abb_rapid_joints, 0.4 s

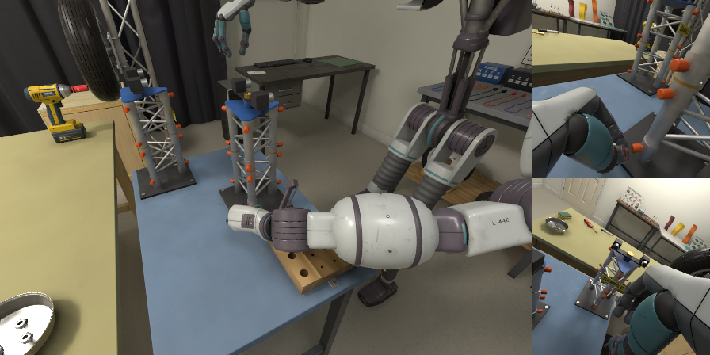R joints 54 82 -39 129 61 -70 47, 561 -380 1134, 0 0 -100, 100 0 0, 28, tips 21 34 153, 34 83 154, 9 82 155. L joints 37 28 -41 78 84 -45 -3, 657 21 752, -30 -64 -71, -91 42 0, 0, tips 21 -52 153, 25 -68 155, 8 -54 86. Torso joints 546. Base. Camera 797 528 1283, -29 -75 -60, -93 36 -1
T_ROB_R: MoveAbsJ [54.0,81.6,-39.1,128.9,60.8,-70.1,47.2], vmax, fine, tool0;
T_ROB_R: g_MoveTo 28.0;
T_ROB_R: Set_thumb [21.2,34.1,153.2];
T_ROB_R: Set_index [33.7,82.7,154.0];
T_ROB_R: Set_middle [8.9,82.5,154.6];
T_ROB_L: MoveAbsJ [37.3,27.9,-41.4,78.2,84.3,-45.4,-3.0], vmax, fine, tool0;
T_ROB_L: g_MoveTo 0.0;
T_ROB_L: Set_thumb [21.4,-51.6,152.9];
T_ROB_L: Set_index [24.8,-68.5,154.5];
T_ROB_L: Set_middle [8.4,-54.1,85.6];
Set_torso [545.9];
Set_base [0.0,0.0,0.0];

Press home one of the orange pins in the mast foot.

T_ROB_R: g_MoveTo 27.7;
T_ROB_R: Set_thumb [21.4,34.5,153.7];
T_ROB_R: Set_index [33.8,82.7,154.1];
T_ROB_R: Set_middle [8.9,82.8,154.5];
T_ROB_L: MoveAbsJ [37.1,27.7,-41.5,78.5,83.9,-44.9,-3.0], vmax, fine, tool0;
T_ROB_L: g_MoveTo 0.6;
T_ROB_L: Set_thumb [21.5,-53.4,151.6];
T_ROB_L: Set_index [25.1,-66.1,153.8];
T_ROB_L: Set_middle [8.4,-54.2,86.3];
